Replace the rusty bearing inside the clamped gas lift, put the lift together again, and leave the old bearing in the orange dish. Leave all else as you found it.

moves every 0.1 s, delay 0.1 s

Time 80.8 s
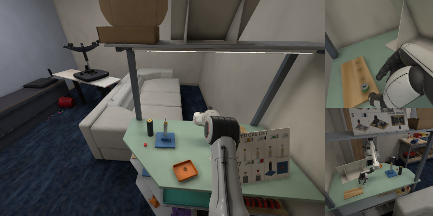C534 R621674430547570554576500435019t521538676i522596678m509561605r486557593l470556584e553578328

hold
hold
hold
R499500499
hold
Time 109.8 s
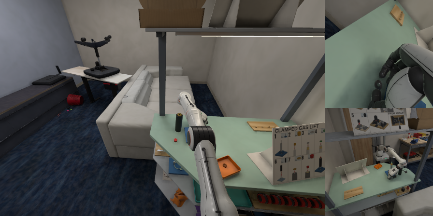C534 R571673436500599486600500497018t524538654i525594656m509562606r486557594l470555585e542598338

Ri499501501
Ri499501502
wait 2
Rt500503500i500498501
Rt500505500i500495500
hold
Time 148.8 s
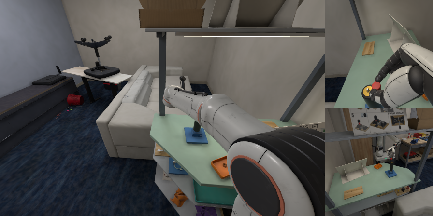C534 R559606405520571568596500471008t521547676i522588678m510564589r485560580l469559573e539539273

R504506512
R502503504
hold
hold
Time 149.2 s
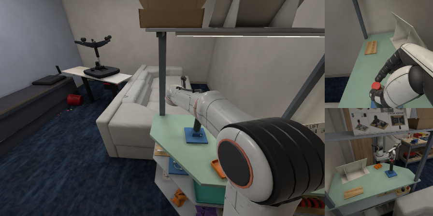C534 R561608411520571568596500471008t521547676i522588678m510564589r485560580l469559573e538539276

R501499499500500500500
hold
hold
hold
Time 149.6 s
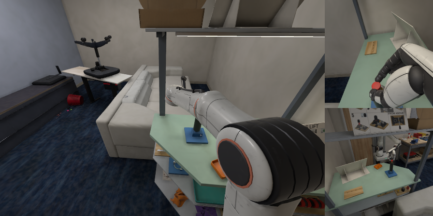C534 R561608411520571568596500471008t521547676i522588678m510564589r485560580l469559573e538539276

R501501498
R501503498
R500503499
R500503499
R500503499
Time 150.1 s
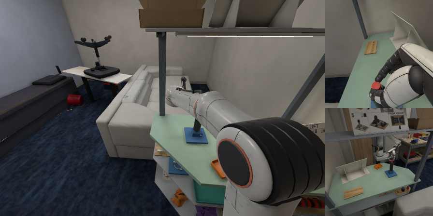C534 R561609410520571568596500471008t521547676i522588678m510564589r485560580l469559573e538539276

R501503499
R501503499
hold
hold
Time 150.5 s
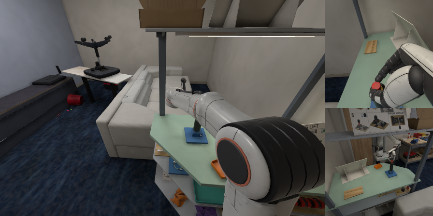C534 R561611411520571568596500471008t522547676i522588678m510564589r485560580l469559573e538540277

Rt500507498i501493498
Rt500503499i500498499
Rt500499500i500501500
Rt500499500i500501500
Rt500498500i500502500
Rt500498500i500502500
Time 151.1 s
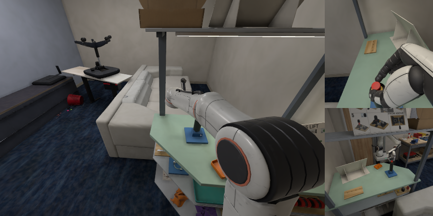C534 R561611410520571568596500471011t522545677i522589678m510564589r485560580l469559573e538540277

Rt500494500i500505500m500499502r500499502l500499502
Rm500501505r501496504l500500504
Rm499500507r500498508l501497507
Rm500496508r500499506l500499505
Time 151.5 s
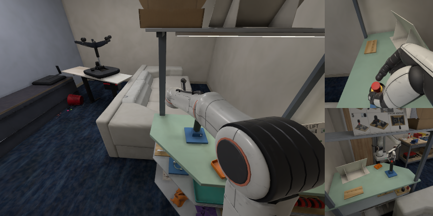C534 R561611410520571568596500471019t522539677i522594678m510564593r486557583l469559576e538540277

Rt500499500m500498509r500500504l501497505
Rm500500507r500500503l501498504
Ri499500500m499502505r500500503l501499504
Rm499500503r500500503
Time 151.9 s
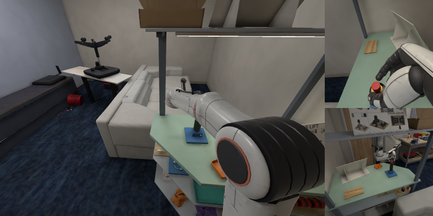C534 R561611410520571568596500471019t521538677i522595678m509562604r486557590l469555583e538540277

Rr500500503
R501498499m500500501
R501491499
R502484498r500500501
R510484495
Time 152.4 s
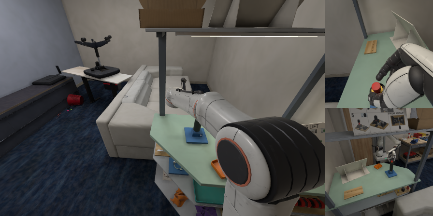C534 R561610410520571568596500471019t521538677i521595678m509562605r486557593l469556584e538540276

R518489492
R517497492
R512503494
R506507497i501500500l501500500
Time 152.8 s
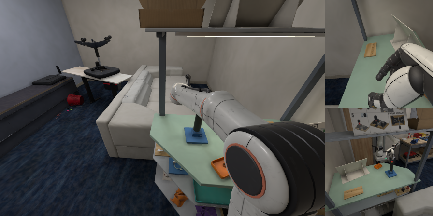C534 R567605408520571568596500472019t521538677i521595678m509562605r486557594l469556584e540538272

R502507498m499500500
R501508499
R501509499t498500500
R501511500i499500500
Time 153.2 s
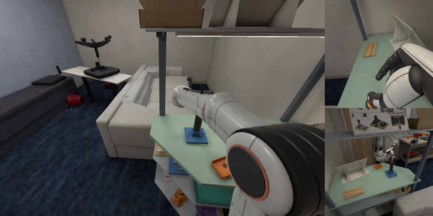C534 R568608408520571568596501472019t524538676i523595678m508562605r486557594l470556585e540538272

R501512501t494500500
R502511501t492499500
R502510501t490498500
Rt489498500
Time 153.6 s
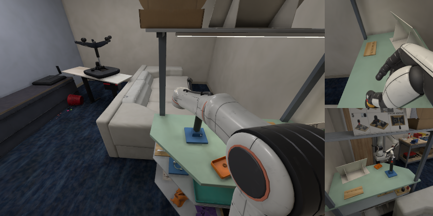C534 R568609408519570569596502472018t528539676i522596678m508562605r486557594l470556585e541538272

Rt487498500i500499500
R502508500t486493500i500504500
R502500500t485485500i500510500
R501491499t484478500i500515500
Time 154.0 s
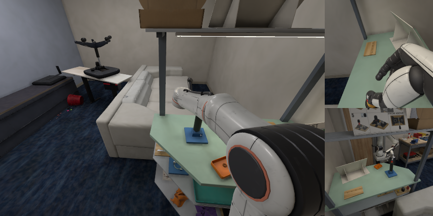C534 R568609408519570569596502472019t527538676i522596678m508562605r486557594l470556585e541538272

R497480491t486475499i500512500
R493473481t494483499
R490473467t506500500
R487481458t509507501
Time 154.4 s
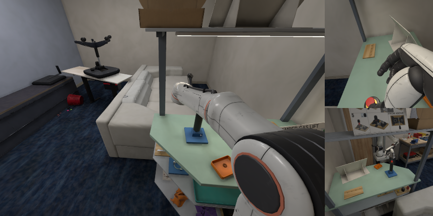C534 R566600402520571568596501471053t512512675i522612678m508562605r486557594l470556585e542537263

R488485458t508507501i499500500m501500500
R489488463
R492491473
R495494481
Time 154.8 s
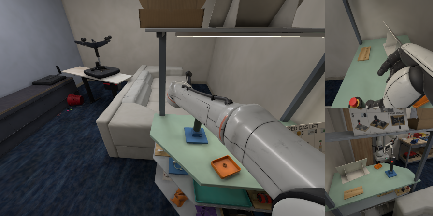C534 R562594386520570568596500472046t521520677i522612678m509562605r486557594l470556585e544536251

R498497490t500501500
hold
hold
hold
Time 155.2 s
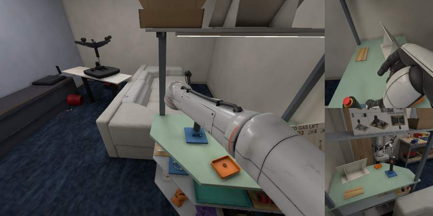C534 R560592381520571568596500471045t521521677i521612678m509562605r486557594l470556585e546537246

R500500500
hold
hold
hold
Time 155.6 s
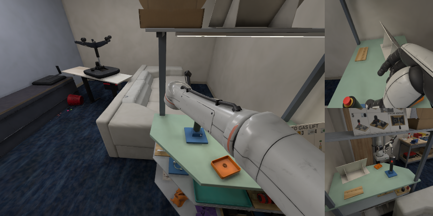C534 R560592381520571568596500471045t521521677i521612678m509562605r486557594l470556585e546537247

hold
hold
hold
hold
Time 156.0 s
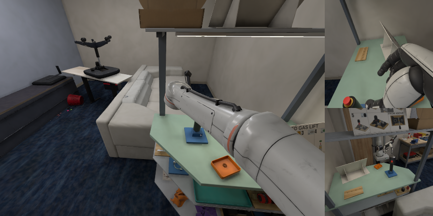C534 R560592381520571568596500471045t521521677i521612678m509562605r486557594l470556585e546537247

hold
hold
hold
hold
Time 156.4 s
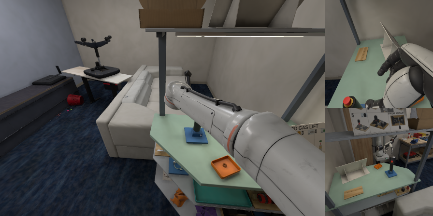C534 R560592381520571568596500471045t521521677i521612678m509562605r486557594l470556585e546537247

done
